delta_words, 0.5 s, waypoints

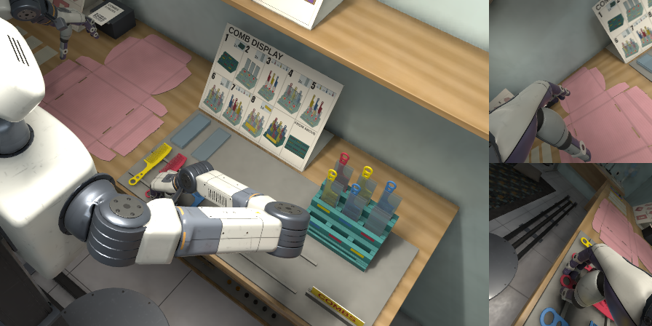R -173 1246 748, -2 100 -3, -85 0 53, 19, tips 15 28 124, 24 62 126, 6 62 125, -10 40 64, -21 39 58. L -426 978 1102, 0 100 0, -61 0 -79, 96, tips 15 12 123, 21 -106 124, 4 -106 125, -13 -107 122, -28 -104 102. Camera 1272, 4 81 58, 100 -4 0

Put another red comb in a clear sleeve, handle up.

R left 1 up 25 near 5 tipaway 5 cw 7 tipleft 5 close 15t501512497i499492498m499494498r500500494l501501496 L right 1
